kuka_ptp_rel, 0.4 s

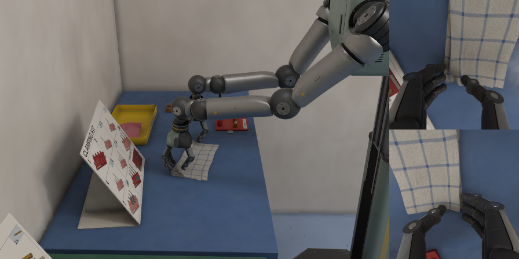R joints 27 -4 -8 66 -1 -87 19, 634 -149 876, 9 1 -100, 98 -16 9, 30, tips 0 -24 145, 23 22 147, 0 24 147, -23 22 147. L joints 38 -8 -13 47 -8 -80 12, 673 80 877, 9 -2 -100, -98 18 -9, 28, tips 0 22 145, 23 -24 147, 0 -24 147, -23 -21 147. Torso joints 905. Base. Camera 492 1481 1699, 7 -90 -43, -100 -7 -2

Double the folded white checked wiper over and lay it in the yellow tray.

R: PTP_REL {A1 1.16, A2 -0.13, A3 0.28, A4 -0.08, A5 -0.18, A6 -1.11, A7 -0.26}
R: GRIP(56.1)
R: SET_thumb({thumb_x 0.0, thumb_y -1.1, thumb_z -0.5})
R: SET_index({index_x 0.0, index_y 3.7, index_z -0.2})
R: SET_middle({middle_x 0.0, middle_y 5.8, middle_z 0.0})
R: SET_ring({ring_x 0.0, ring_y 3.4, ring_z 0.2})
L: PTP_REL {A1 1.13, A2 -0.22, A3 0.38, A4 -0.25, A5 -0.07, A6 -0.90, A7 -0.11}
L: GRIP(56.0)
L: SET_thumb({thumb_x 0.0, thumb_y 4.7, thumb_z -0.3})
L: SET_index({index_x 0.0, index_y -4.2, index_z -0.3})
L: SET_middle({middle_x 0.0, middle_y -4.4, middle_z -0.3})
L: SET_ring({ring_x 0.0, ring_y -3.4, ring_z 0.1})
